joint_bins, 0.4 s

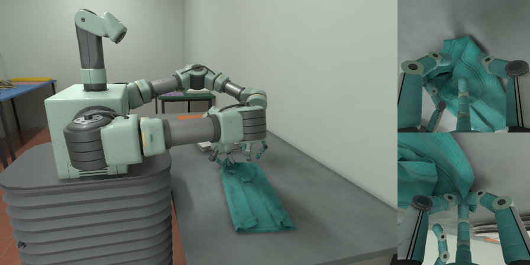R joints 94 1 -102 98 -134 79 156, 493 134 25, 35 24 -91, -29 95 14, 3, tips 0 -11 143, 9 5 143, -8 4 143. L joints 107 16 -121 72 -90 85 10, 595 119 55, 0 0 -100, 98 -21 0, 40, tips 0 28 147, 25 -14 147, -24 -14 147. Torso joints 259. Base. Camera 152 -730 473, 23 92 -32, 97 -23 2

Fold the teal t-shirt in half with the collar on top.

127 128 128 128 127 128 128 21 128 128 128 128 128 128 128 128 128 121 128 127 130 125 121 134 72 128 128 128 128 128 128 128 128 128 128 128 128 128
